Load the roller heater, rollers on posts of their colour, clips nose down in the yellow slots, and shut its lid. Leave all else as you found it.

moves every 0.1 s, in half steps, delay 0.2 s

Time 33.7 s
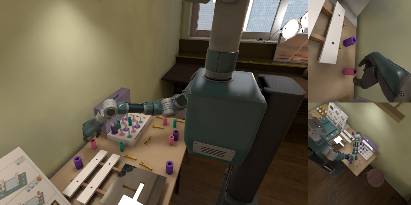C530 R420654413474592531423500436025t515519624i515575626m506543574r490540566l479539559e527619439

R500526498t500503500i500496500
R500530498t500505500i500494500
R500522498500500502500i500493500
R500514498t500504500i500493499
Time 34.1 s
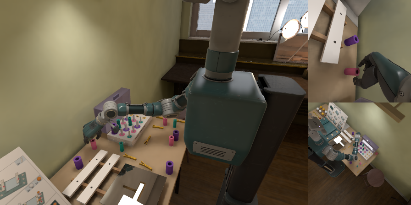C530 R420658413474592531423500436021t515521624i515572626m506543574r490540566l479539559e527620438

Rt500504500i500493499
R500500498t500504500i500494500
Rt500501500i500498500
Rt500503499i500497499r500500499
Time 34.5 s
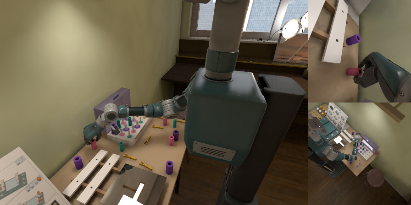C530 R419660413474592530423499436014t515525624i515565626m506543574r490540566l479539559e528621438

Rt501508498i501493497m500500498r500500497l500501498
R502496498t501511497i502490497m500500497l501500497
R506478497m500500497r500500497l501500497
R512458497t501511498m500500497r500500497l501500498
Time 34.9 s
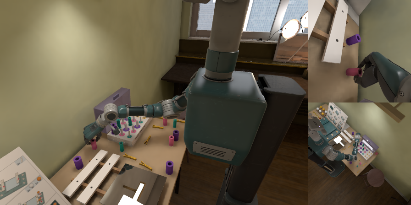C530 R420660413474592530423499436013t515526624i516564625m506543572r490540564l479539557e528621438

R534444502i501490497m500500497r500500497l500500498
R559444511m500500497r500500497l500500498
R578448521
R585454530m500500497r500501497l500501498
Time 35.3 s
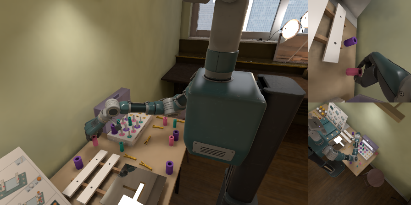C530 R426650414474591530423499436012t515526624i516564625m506544568r490540560l479539555e532619442

R587460536
R584462538m500500497l500501498
R580464541m500500497r499501499
R576466541
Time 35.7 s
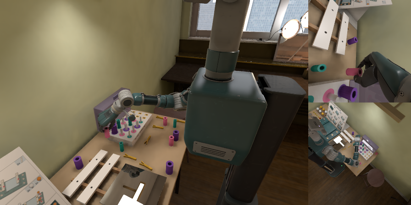C530 R443642422473591530423499436012t515526624i516564625m506544565r490541558l479540552e547615452

R562478537m500501499r500501499l500501499
R547488527
R524496515
R510498503r499501499
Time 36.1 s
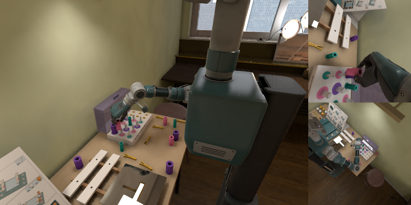C530 R456637430474592530423499437013t515526624i516564625m506544563r490542557l478541551e561608460

hold
hold
R500502498
R498508498
R498516498
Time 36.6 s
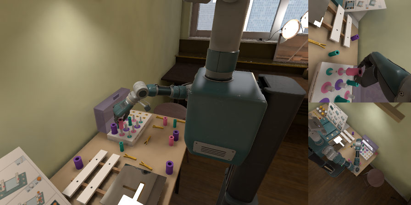C530 R457637431474592530423499437013t515526624i516564625m506544563r490542556l478541551e562607460

R500520498
R500528498
R502538498t501508498i501492498r500501500
R500542498t500503499i500497499r500501500e510516487
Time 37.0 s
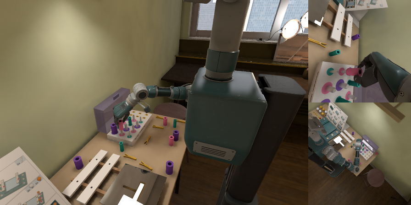C530 R457640431474592530423499437013t515526624i516564625m506544563r489542556l478541551e563608459

R502536498t500499500i500501500r500499500e508514487
R500524498t500499500i500501500r500499500
R500510498t500498500i500502500
R500502496t500498500i500502500
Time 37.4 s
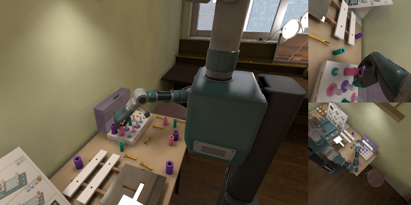C530 R457648431474592530423499437015t515525624i515565625m506545563r490542556l478541551e564611457

Rt500497500i500502500
R502500496t500499500i500503500m500499503r500499502l500499501
Rm500500506r500499504l500499503
Ri500502500m500500506l501497504
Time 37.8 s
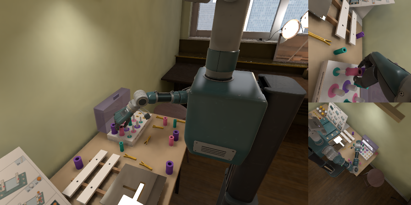C530 R457649431474592530423499437018t515523624i515568625m506545563r490542556l478541551e564611457

Rm500500506r500499506l501499505
R502486498m500499505
R502464496r500500504l500500502
R511462477i500501500m500500502r500500502l500500502
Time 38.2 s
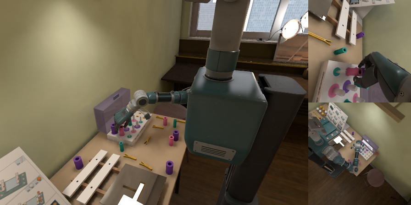C530 R457649431474592530423499437019t515523624i515570625m506544571r490540562l479539556e564611457

R524488446r500500502
R527518419l501500502
R514534409
R501540420m500500501
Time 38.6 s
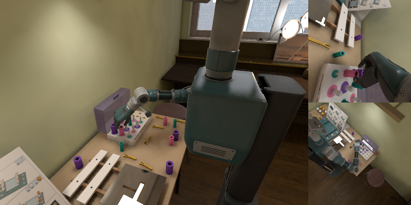C530 R460645424474592530423499437020t515523624i515572625m506543573r490540565l478539559e565613455

R495540439
R494530463
R498514482
hold
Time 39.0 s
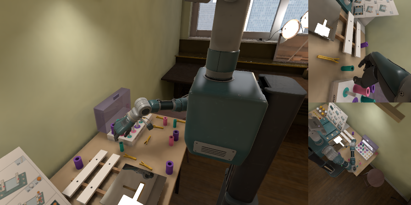C530 R460652410474592530423499437020t515523624i515572625m506543574r490540566l479539559e562621448

hold
hold
R500512498
R500526498t500502500i500498500
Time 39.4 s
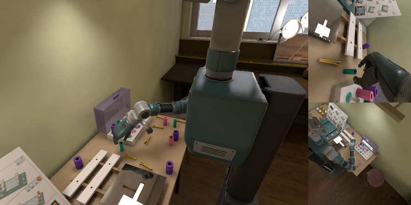C530 R460653409474592530423499437020t515523624i515572625m506543574r490540566l479539559e562621447

R500530498t500504500i500496500
R502522498t500504500
R502514498500498500500t500504500i500496500
Rt500504500i500496500
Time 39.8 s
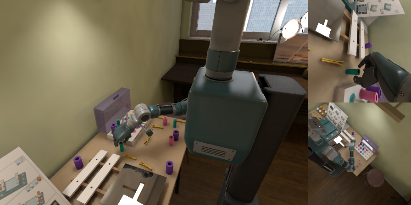C530 R460659409474592530423499437015t515526624i516569625m506543574r490540566l479539559e563622446

R500502498i500496500
Rt500503500i500496500
Rt500503500i500496500
Rt500499500i499500500
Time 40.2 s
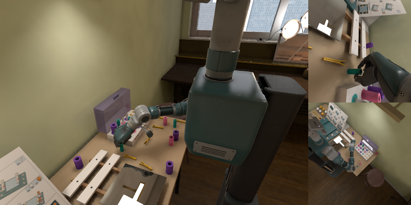C530 R460660409474592530423499436009t515530624i516565625m506543574r490540566l479539559e563622446

R500494498t500504499i500496499m500500499r500500499l500500499
R502472498502502500500t500508497i501492497m500500497r500500497l500500498
R506446503t501511497i502489497l501500497
R511426523m500500497r500500497
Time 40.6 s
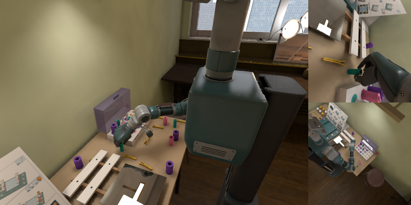C530 R460658409474592530423499436008t515531624i515563625m506543573r490540565l479539558e563622447

R515420546m500500497r500500497l501501497
R516422568t501510497m500500497r500500497
R520432573m500500497r500500497l500500498e529438550
R532454558m500500497r500501497l500500498e542446539
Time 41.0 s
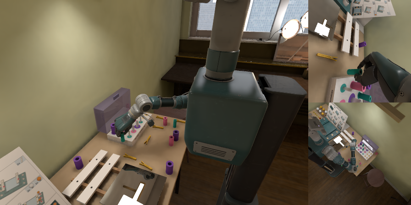C530 R462643418474592531423499437007t515531624i516563625m506543569r490540561l479540555e564613455

R541478531
R531494510m500500497r500501498l500501498
hold
hold
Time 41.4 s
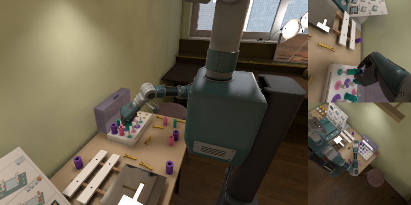C530 R469637426474592530423499437007t515531624i516563625m507544566r490541558l479540553e572604461

Ri501490497m500501498r500501499l500501499
hold
hold
R502504498496500500500r499501499
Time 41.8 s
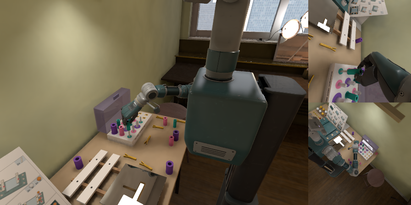C530 R469637426474592530423499437007t515531624i516563625m507544563r490542557l478541551e572605461

R502508498494500499500
R502514498494500499500
R500520496
R500532496
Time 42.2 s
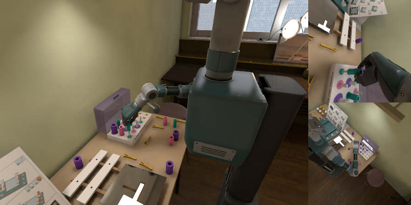C530 R469638426475593528423498437007t515531624i515563625m507545563r490542556l478541551e573604461

R500538496t500507498i501492498
R502540498t500502499i500497499
R502536498t500499500i500501500
R500524498t500499500
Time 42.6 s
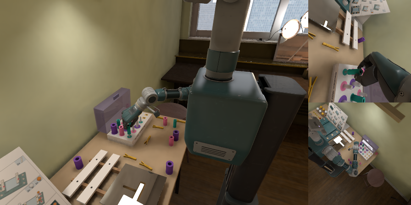C530 R469646426475593527423497437008t515531624i515563625m507545563r490542556l478541551e574607459

R500512496t500499500i500502500
Rt500498500i500502500
hold
Rm500499503r500499502l500499501
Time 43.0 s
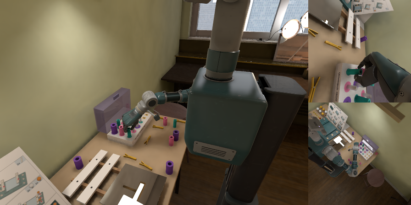C530 R469649426475593527423497437011t515529624i515565625m507545563r490542556l478541551e575608458

Rt500499500i500501500m500500506r501497503l501497503
R500494498m500499507r500499506l501498505
R500474498t500499501m500500504r500499504
R495452493t500496501i500503500m500500502r500500503l500500502
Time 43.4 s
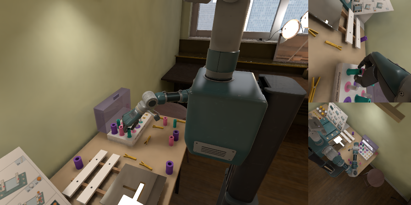C530 R469649426475593527423497437013t515528624i515567625m507544568r490540560l479539554e575608458

R471448475498504498500t500491500i500509500m500500502r500500502l500500502
R441460451496508496500t500489500i500510500r500500502
R419484436494508495500t500492500m500500504r500500502
R411504432494508495500r500500502l501500502
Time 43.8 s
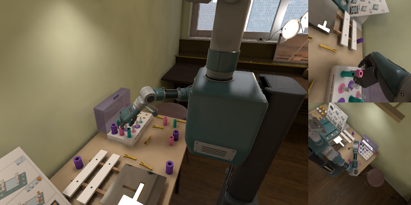C530 R463640422477594527421498439025t515519624i515575625m507543571r490540563l478539557e565611457

R411516432494510495500r500500502
R411518430494510495500
R411520430492508495500l500500501
R411520430492508497500
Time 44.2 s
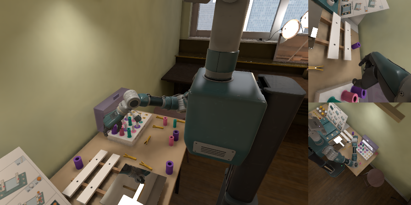C530 R445643408482595524417499444030t515515624i515578625m507543574r490540566l479539559e543621445

R411522432494508497500
R411524432494508497500
R413524432494508497500
R417524434494508497500
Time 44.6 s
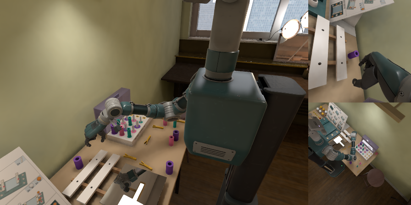C530 R427647394487597521414499448030t515515624i515578625m507543574r490540566l479539560e524623431

R432524446496508498500
R450524460496506500500
R474516479
hold
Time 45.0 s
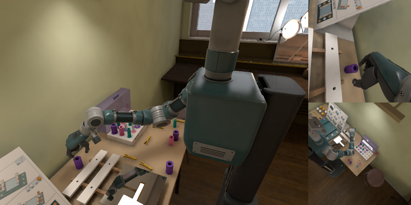C530 R412652382490598518412500453030t515515624i515578625m507543574r490540566l479539560e511621419

hold
hold
R500500498
hold
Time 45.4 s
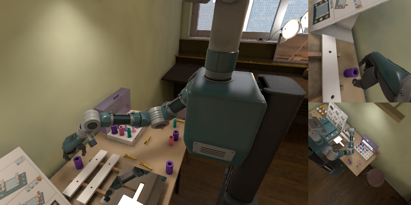C530 R411653382490598518412499453030t515515624i515578625m507543574r490540566l479539560e511621418

R500506498
R500520498
R502528498t500505500i500495500
R502528498500502498500
R500518498t500505500i500495500
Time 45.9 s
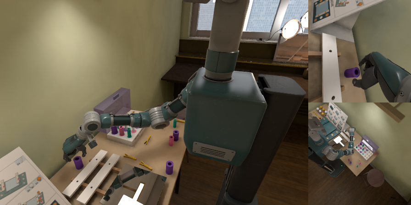C530 R411657382490598517412499453029t515516625i515577625m507543574r490540566l479539560e511622418

R500510496500500500500t500505500i500495500
Rt500504500i500495500
Rt500504500i500495500
Rt500501500i500499500
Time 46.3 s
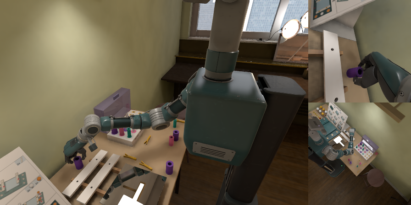C530 R411659381490598517411500454020t515522625i515570626m507543574r490540566l479539560e512622417

Rt500505499i500495499m500500499r500500499l500500499
Rt501510498i501491498m500500497r500500497l501500497
R506490505t501512497i501488497
R517472514m500500497r500500497l501501497
R535456530t501512497i502487497m500500497r500500497l501500497
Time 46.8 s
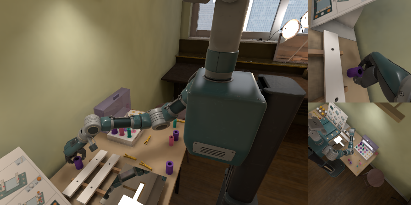C530 R411659382490598517411500454017t515524624i515569625m507544572r490540564l479539557e512622417

R555448548i502488497m500500497r500500497l500500498
R567450564m500500497r500500497l500500498
R573450571
R574452573500500500500m500500497r500501497l500501498
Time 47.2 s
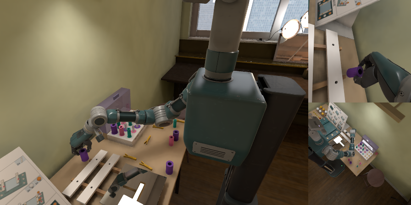C530 R421650391490598517411499454017t515524624i516569625m507544568r490540560l479539554e519623427

R574452573
R574452573m500500497l500501498
R572452575r499501499
R572454577
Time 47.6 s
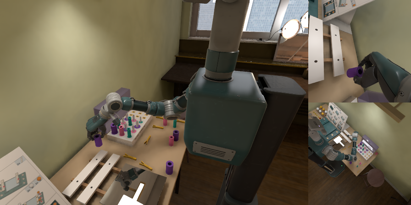C530 R436640407490598517411499454017t515524624i516569625m507544565r490541557l479540552e532621440

R570456578m500501498r500501499l500501499
R569460580
R567462582
R563476584r499502499e578466539
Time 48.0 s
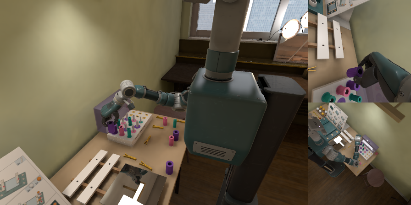C530 R450632424490598517411499454017t515524624i516569625m507545563r490542556l478541551e546615452

R557496585
R541524569
R520546540
R505548513
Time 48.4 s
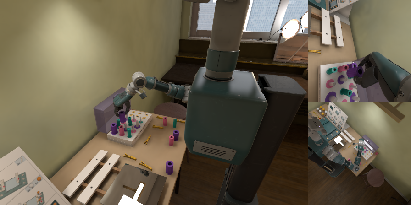C530 R461631441490598517411499454018t515524624i516569625m507545562r489543556l478542551e562609459

R500526500
hold
hold
hold
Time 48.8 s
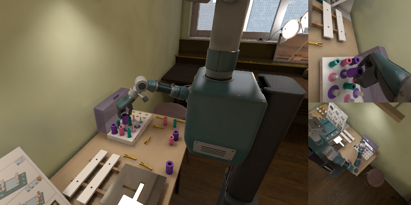C530 R461637443490598517411499454018t515524624i516569625m507545562r489543556l478542551e564610458

R502502498
R502508498
R502514498
R500520498
R500530498
